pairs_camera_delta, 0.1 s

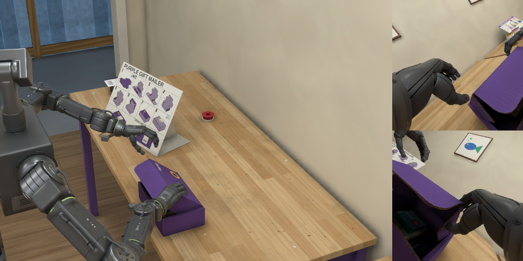R -72 228 1988, 32 28 90, 45 -89 12, 40, tips 13 13 104, 18 66 106, 3 66 105, -10 66 102, -23 67 92. L -173 65 2136, 55 80 25, -83 49 27, 46, tips 13 -10 104, 17 -68 105, 3 -69 105, -10 -69 102, -23 -71 92. Base. Camera 2118, 0 -87 -50

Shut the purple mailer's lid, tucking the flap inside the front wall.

R: position x=+0 y=+0 z=+0 rotation rx=-0.1 ry=+0.1 rz=-0.1 grip=-1 thumb thumb_x=+1 thumb_y=+0 thumb_z=+0 index index_x=+0 index_y=+0 index_z=+0 middle middle_x=+0 middle_y=+0 middle_z=+0 ring ring_x=+0 ring_y=-1 ring_z=+0 little little_x=+0 little_y=-1 little_z=+0 | L: position x=+7 y=+13 z=-58 rotation rx=+1.0 ry=-3.6 rz=+4.3 grip=+6 thumb thumb_x=-1 thumb_y=+4 thumb_z=+0 index index_x=+0 index_y=-5 index_z=+0 middle middle_x=+0 middle_y=-4 middle_z=+0 ring ring_x=+0 ring_y=-4 ring_z=+0 little little_x=+1 little_y=-2 little_z=+0 | base forward=+0 left=+0 turn_left=+0.0
